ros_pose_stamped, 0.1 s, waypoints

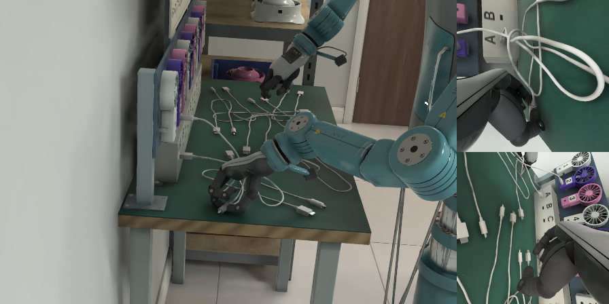R 444 -264 100, 29 -27 -92, 67 74 0, 15, tips 17 26 106, 18 68 107, 6 44 74. L 543 174 1, 37 51 -78, -82 57 -1, 1, tips 18 -35 106, 18 -57 107, 7 -43 72. Base. Camera 526 1307 605, 1 -92 -39, -100 -4 6
right_pose: {position: {x: 0.4443, y: -0.2641, z: 0.0998}, orientation: {x: 0.351, y: 0.915, z: -0.073, w: 0.188}}
right_gripper: {position: 0.0149}
right_thumb: {thumb_x: 0.0171, thumb_y: 0.0258, thumb_z: 0.1063}
right_index: {index_x: 0.0175, index_y: 0.0679, index_z: 0.1074}
right_middle: {middle_x: 0.0064, middle_y: 0.0436, middle_z: 0.0741}
left_pose: {position: {x: 0.5426, y: 0.1742, z: 0.0005}, orientation: {x: -0.436, y: 0.835, z: 0.151, w: 0.299}}
left_gripper: {position: 0.0005}
left_thumb: {thumb_x: 0.0176, thumb_y: -0.0347, thumb_z: 0.1055}
left_index: {index_x: 0.0185, index_y: -0.0570, index_z: 0.1070}
left_middle: {middle_x: 0.0065, middle_y: -0.0434, middle_z: 0.0725}
base: {forward: 0.0000, left: 0.0000, turn_left: 0.000}

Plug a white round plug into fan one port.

right_pose: {position: {x: 0.4445, y: -0.2641, z: 0.0998}, orientation: {x: 0.351, y: 0.915, z: -0.073, w: 0.188}}
right_gripper: {position: 0.0153}
right_thumb: {thumb_x: 0.0170, thumb_y: 0.0253, thumb_z: 0.1064}
right_index: {index_x: 0.0175, index_y: 0.0686, index_z: 0.1075}
right_middle: {middle_x: 0.0064, middle_y: 0.0437, middle_z: 0.0741}
left_pose: {position: {x: 0.5425, y: 0.1762, z: 0.0005}, orientation: {x: -0.435, y: 0.836, z: 0.153, w: 0.298}}
left_gripper: {position: 0.0000}
left_thumb: {thumb_x: 0.0206, thumb_y: -0.0562, thumb_z: 0.0926}
left_index: {index_x: 0.0225, index_y: -0.0382, index_z: 0.0944}
left_middle: {middle_x: 0.0065, middle_y: -0.0434, middle_z: 0.0696}
base: {forward: -0.0001, left: 0.0005, turn_left: 0.000}
